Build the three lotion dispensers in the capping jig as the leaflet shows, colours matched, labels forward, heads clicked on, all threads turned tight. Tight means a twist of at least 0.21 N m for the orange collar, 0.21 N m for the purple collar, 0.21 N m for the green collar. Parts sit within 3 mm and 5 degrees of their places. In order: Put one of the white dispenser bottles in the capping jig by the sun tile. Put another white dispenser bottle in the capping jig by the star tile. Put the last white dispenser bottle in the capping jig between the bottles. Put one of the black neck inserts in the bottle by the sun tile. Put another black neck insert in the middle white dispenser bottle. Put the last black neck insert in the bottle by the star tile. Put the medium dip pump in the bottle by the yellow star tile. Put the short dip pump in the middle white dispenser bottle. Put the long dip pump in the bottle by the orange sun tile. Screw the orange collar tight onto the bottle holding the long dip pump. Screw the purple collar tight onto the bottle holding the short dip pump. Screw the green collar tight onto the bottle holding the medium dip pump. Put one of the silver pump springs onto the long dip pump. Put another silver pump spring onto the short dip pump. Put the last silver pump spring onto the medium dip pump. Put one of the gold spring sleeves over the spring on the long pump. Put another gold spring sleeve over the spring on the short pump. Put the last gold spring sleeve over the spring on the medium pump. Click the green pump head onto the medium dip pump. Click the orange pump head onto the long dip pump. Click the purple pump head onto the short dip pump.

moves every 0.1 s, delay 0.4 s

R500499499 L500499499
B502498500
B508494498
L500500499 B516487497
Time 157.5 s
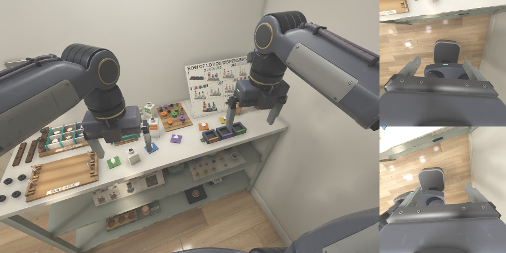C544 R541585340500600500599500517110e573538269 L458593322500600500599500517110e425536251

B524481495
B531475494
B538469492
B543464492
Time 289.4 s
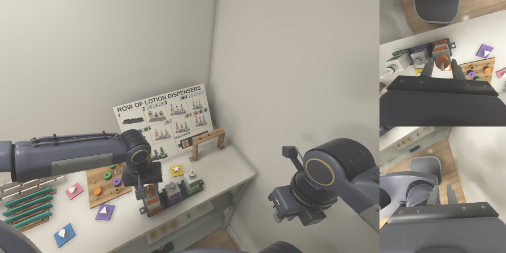C544 R557618290500600500599500517020e588558218 L464645321500600500401500486043e407552280

L484488508500468500500
L483504509500465500500e498499496
L483513509500464500500
L482516509500464500500
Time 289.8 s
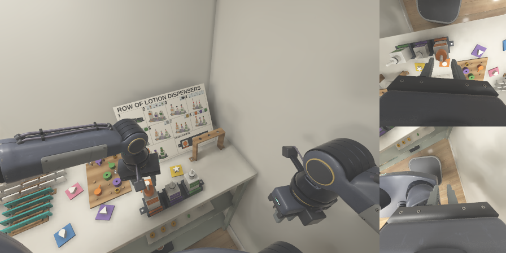C544 R557618290500600500599500517020e588558218 L463636322500600500402500478043e407549275

L482516509501464500500
L482516508501464500500
L482516508500464500500
L483515508500465500500
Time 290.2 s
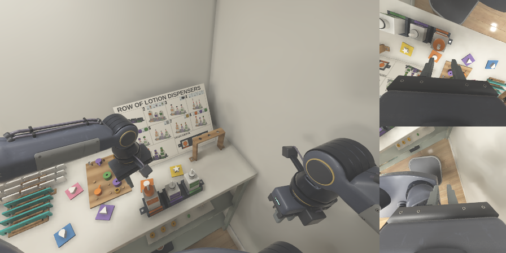C544 R557618290500600500599500517020e588558218 L456636326500600500428500431043e407548272

L483515509500464500500
L483515509500465500500
L482516509500464500500
L482516509500464500500
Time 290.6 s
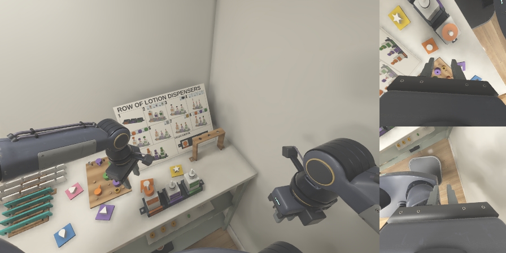C544 R557618290500600500599500517020e588558218 L448643330500600500472500404043e407548273

L483516508500464500500
L483515508500464501500
L483515508501464501500
L483515508501465500500
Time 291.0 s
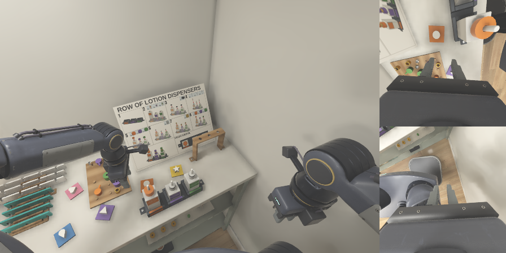C544 R557618290500600500599500517020e588558218 L441650334500600500523500403043e408549276

L482516509500464500500
L483515509500464500500e498507511
L483515509500464500500
L483514508500466500500
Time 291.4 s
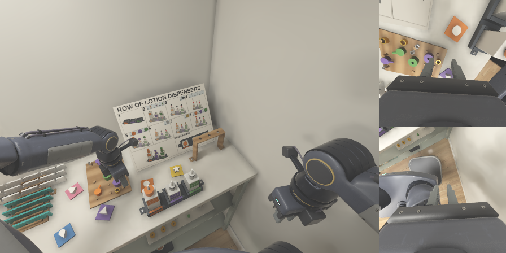C544 R557618290500600500599500517020e588558218 L435655337500600500563500422043e408551279

L486512506500472500500
L491508504501480500500
L495504502501490500500
hold
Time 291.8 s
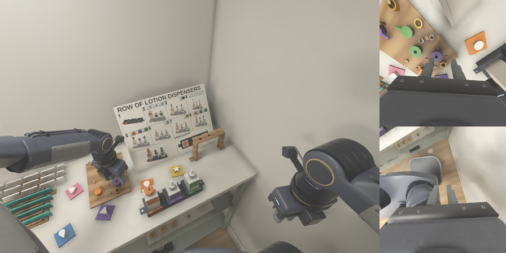C544 R557618290500600500599500517020e588558218 L427663341500600500595500469043e408554284

hold
hold
hold
hold
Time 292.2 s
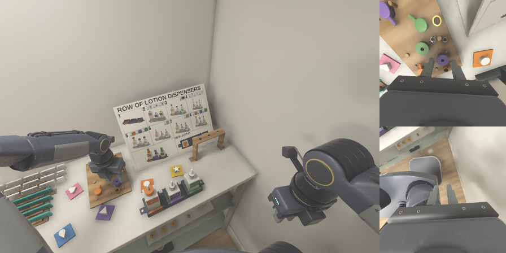C544 R557618290500600500599500517020e588558218 L424666343500600500600500493043e408555286

L501499499
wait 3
L500504498
L500509497
L500511498
L500510499
hold
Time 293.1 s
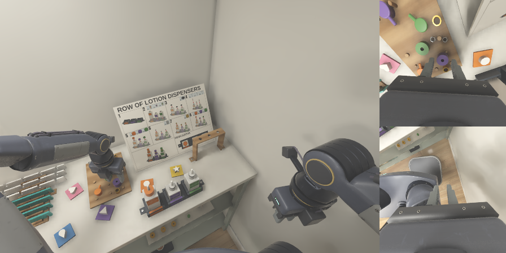C544 R557618290500600500599500517020e588558218 L424666343500600500600500493043e409555286

hold
L500499499
L500499499500500500478
hold
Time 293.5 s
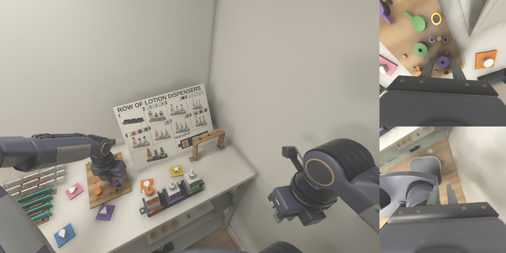C544 R557618290500600500599500517020e588558218 L424670343500600500600500493043e408557288

hold
hold
hold
hold
hold
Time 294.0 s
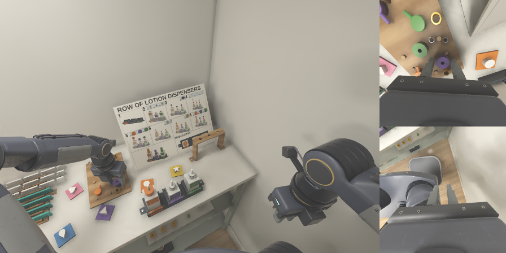C544 R557618290500600500599500517020e588558218 L424671342500600500600500493043e408557289

hold
L502487499500498500500
L505473498500496501500
L515462496500487501500
L527460494500478500500
L536466492500470500500
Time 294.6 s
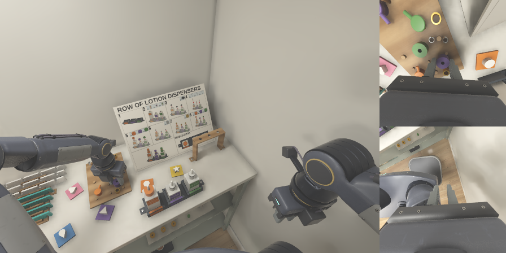C544 R557618290500600500599500517020e588558218 L424670342500600500600500493032e408557289

L541474491500466500500
L542479491500464499500
L543479491500464499500
L542479491500464500500
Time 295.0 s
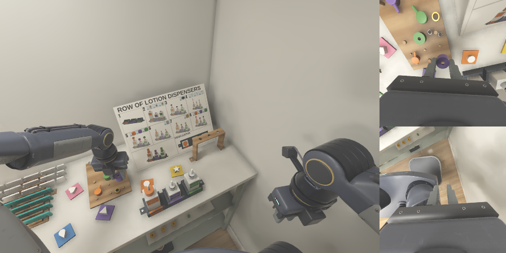C544 R557618290500600500599500517020e588558218 L432655341500600501599500516032e413550282

L542479491500464500500
L542479491500464500500
L541479491500464499500e517495495
L541479491500464499500e517496496
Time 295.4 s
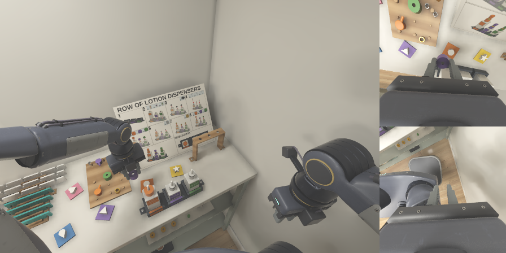C544 R557618290500600500599500517020e588558218 L449646338500600500579500562032e422544278

L542481491500464500500
L540493491500466500500
L536506492500469500500
L521517495500480500500
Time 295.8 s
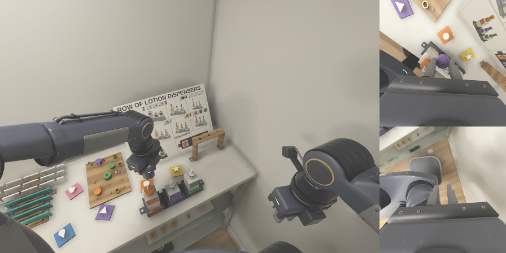C544 R557618290500600500599500517020e588558218 L466638334500600500538500593032e430541276

L509521497500491499500
L500515499
L499505499
L499500499
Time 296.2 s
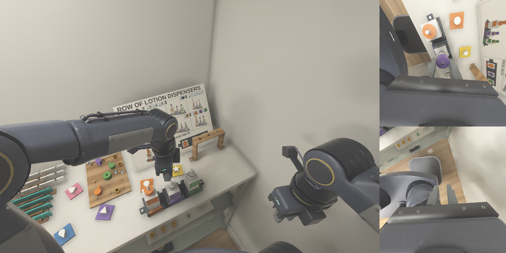C544 R557618290500600500599500517020e588558218 L482636331499600500493500600032e439540276

hold
hold
hold
L499500500
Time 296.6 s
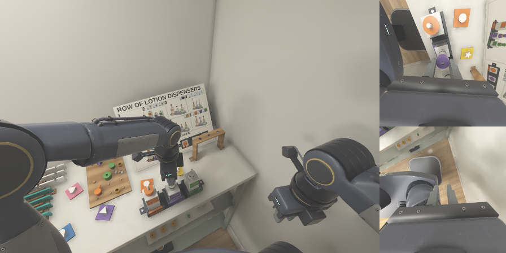C544 R557618290500600500599500517020e588558218 L483642330500600500489500599032e442541279

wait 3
L499507499
L500514499
L500516499
L500513499
L500511499
L499511499
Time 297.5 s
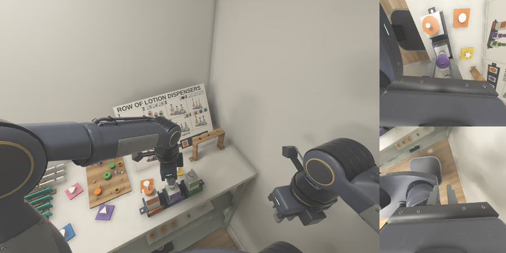C544 R557618290500600500599500517020e588558218 L483642331500600500489500599032e442541279

L499509499
L499506499
hold
hold
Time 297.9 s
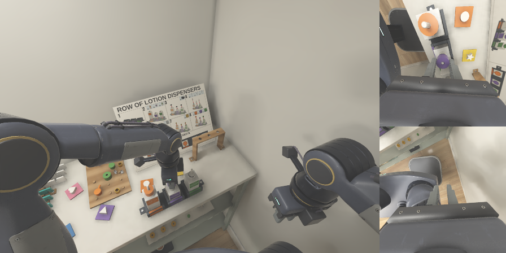C544 R557618290500600500599500517020e588558218 L483649331500600500489500599032e444542282

hold
L500502499
L500504499
L499505499
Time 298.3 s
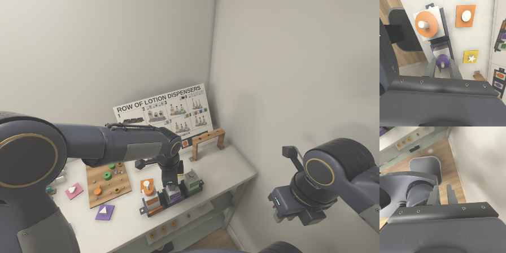C544 R557618290500600500599500517020e588558218 L483651330500600500489500599032e445543283

L499504500501503500500
L499503500501516500500
L499502500500532500500
L500502500500546500500e486506509
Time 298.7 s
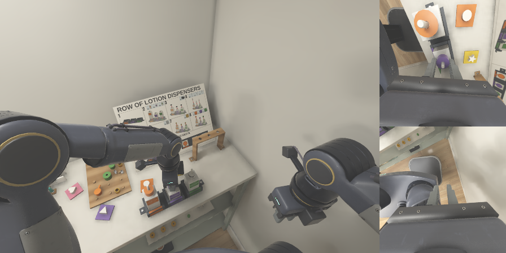C544 R557618290500600500599500517020e588558218 L483653330500600500489500599032e445543284

L500502500500556500500
L499502500500559500500
L499502500500559500500
L500502500501560500500
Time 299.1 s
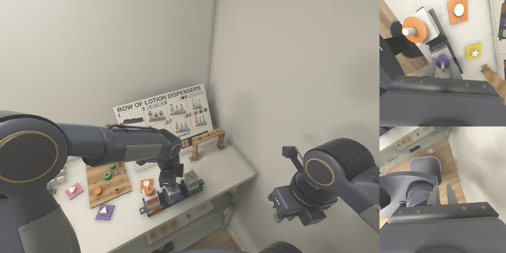C544 R557618290500600500599500517020e588558219 L483653331500600500511500599032e444544285

L500502500501559500500e484509511
L500502500500559500500
L499502500500559500500
L500502500500559500500
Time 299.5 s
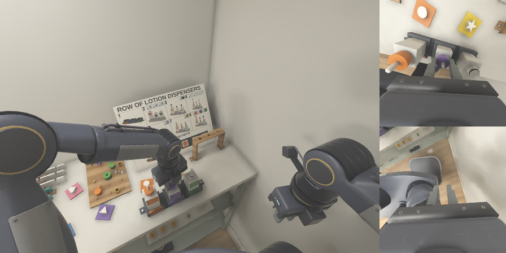C544 R557618290500600500599500517020e588558218 L483653330500600500585500552032e437547289

L500502500500561500500
L500502500500560500500
L500502500500560500500e485514511
L500501500500559500500
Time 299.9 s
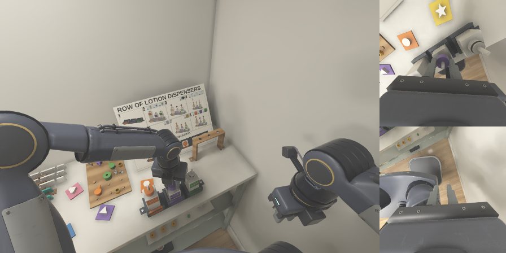C544 R557618290500600500599500517020e588558218 L483654330500600500596500472032e431550293

L500501500500559500500
L500501500500559499500
L500501499500560499500
L501501499501561499500e487517510
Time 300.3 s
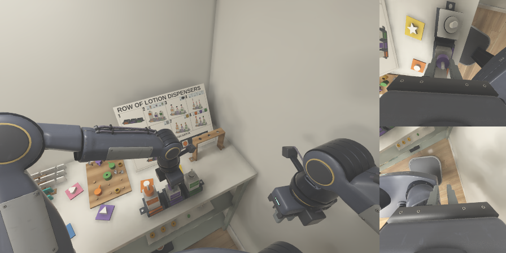C544 R557618290500600500599500517020e588558218 L483654331500600500552500414032e425555296

L501501499501559500500
L500501500500560500500
L500501500500560500500
L500501499500559499500e489518510
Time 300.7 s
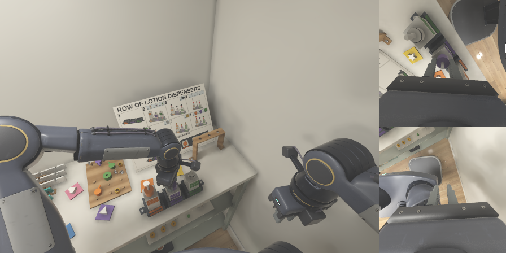C544 R557618290500600500599500517020e588558218 L483654331500600500461500408032e420560300

L500501499500561499500
L500501499500561500500
L500501499500559500500e492519508
L500501499500552500500
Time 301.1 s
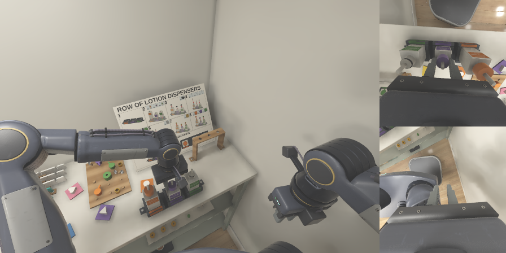C544 R557618290500600500599500517020e588558218 L483654331500600500406499467032e416566303

L500501500500544500510
L500501500500526500500
hold
hold
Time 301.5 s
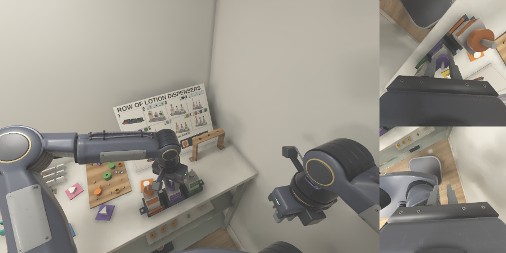C544 R557618290500600500599500517020e588558218 L483654330500600500412500548032e412573307

L500499499500498500500
L500499499500484500500
L500499499501468500500e502492497
L500499499501454500500
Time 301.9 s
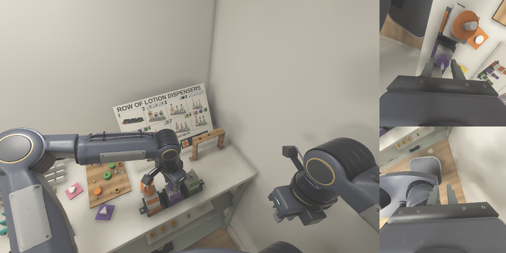C544 R557618290500600500599500517020e588558218 L483654331500600500431500573042e411577308

L499499499500447500500
L499499499500444499500
L500499499500443500500e507485492
L500499498500442500500
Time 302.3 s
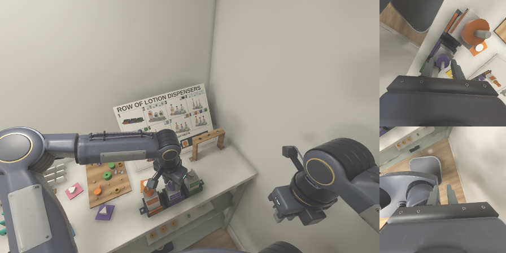C544 R557618290500600500599500517020e588558218 L483654331500600500413499549042e412575308

L500500499500442500500
L499499499501443500500
L499499499500442500500e510486493
L500499499500442500500
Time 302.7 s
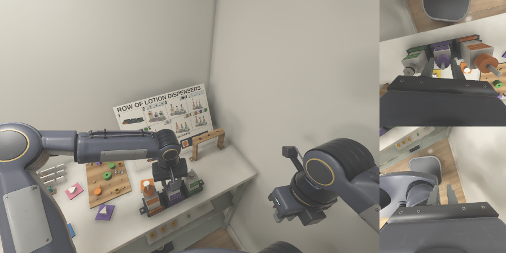C544 R557618290500600500599500517020e588558218 L483654331500600500404500471042e414569305

L500500500500442500500
L500500499500443500500
L499499499500443500500
L499499499500442500500e511489491
